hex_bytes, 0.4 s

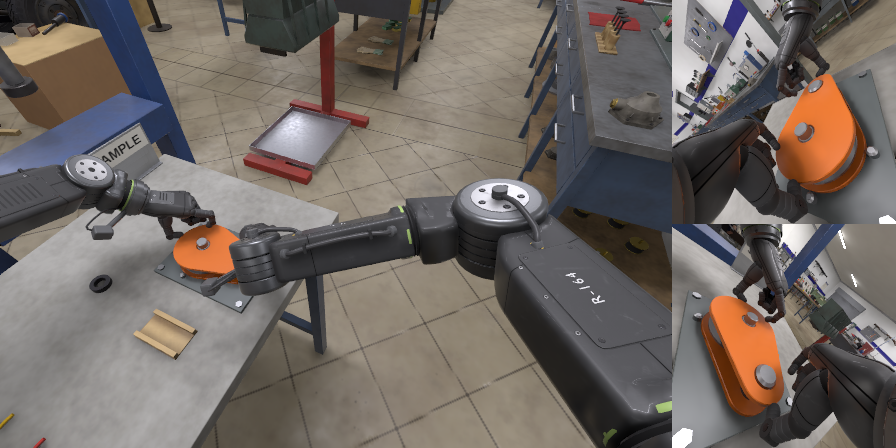R -149 499 349, -4 98 17, -33 -18 93, 28, tips 17 12 90, 12 70 92, 5 36 63, -9 34 55, -18 33 50. L -289 501 415, 13 99 7, -95 15 -29, 28, tips 16 -13 91, 13 -71 92, 6 -36 62, -8 -34 55, -18 -34 49. Base. Head 0 49. Camera 1398, 0 75 66, 100 0 0

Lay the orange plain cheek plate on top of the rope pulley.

7787D561D800800800A337B67E380C8067ED7F18008008008008008008008008007E486461E800800800A487C182880C7FD81D7F1800800800800800800800800800800800800800800
